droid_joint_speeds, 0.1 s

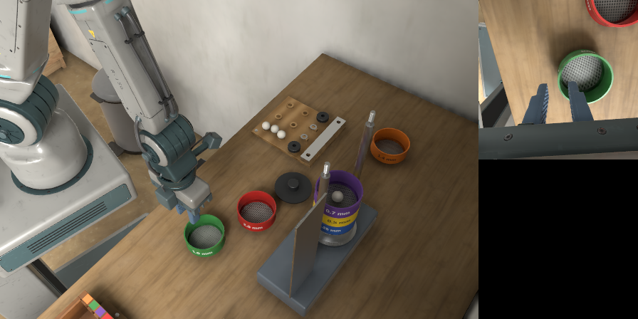R joints 43 20 -16 144 19 17 -89, 220 -251 69, 0 0 -100, 22 -98 0, 25. Torso joints 523. Base. Camera 58 -698 822, 33 51 -79, 80 -60 -5

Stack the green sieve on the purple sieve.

[0.30, 0.26, 0.33, 0.03, 0.19, -0.33, -0.19, 0.77, 0.000, 0.000, 0.000, 0.00]
